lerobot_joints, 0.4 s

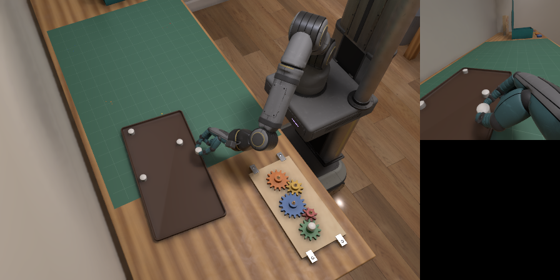R joints -30 33 5 102 105 -66 14, 551 113 62, 78 -6 -63, -8 -100 0, 8, tips 13 23 104, 13 51 105, 6 37 53. Torso joints 446. Base. Camera 784 670 1010, -24 -50 -83, -89 45 -1
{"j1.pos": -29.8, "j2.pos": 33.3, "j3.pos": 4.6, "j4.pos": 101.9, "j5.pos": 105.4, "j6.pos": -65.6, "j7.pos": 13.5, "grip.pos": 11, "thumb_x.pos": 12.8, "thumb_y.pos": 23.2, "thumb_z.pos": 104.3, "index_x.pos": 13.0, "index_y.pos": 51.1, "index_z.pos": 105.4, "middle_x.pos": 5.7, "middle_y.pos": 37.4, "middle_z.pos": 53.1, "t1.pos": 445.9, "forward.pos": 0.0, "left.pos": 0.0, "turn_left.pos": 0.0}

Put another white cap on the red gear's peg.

{"j1.pos": -37.7, "j2.pos": 25.5, "j3.pos": 11.3, "j4.pos": 107.1, "j5.pos": 106.2, "j6.pos": -69.7, "j7.pos": 11.7, "grip.pos": 0, "thumb_x.pos": 13.7, "thumb_y.pos": 32.3, "thumb_z.pos": 102.3, "index_x.pos": 14.5, "index_y.pos": 42.8, "index_z.pos": 102.5, "middle_x.pos": 5.6, "middle_y.pos": 37.9, "middle_z.pos": 52.2, "t1.pos": 445.9, "forward.pos": 0.0, "left.pos": 0.0, "turn_left.pos": 0.0}
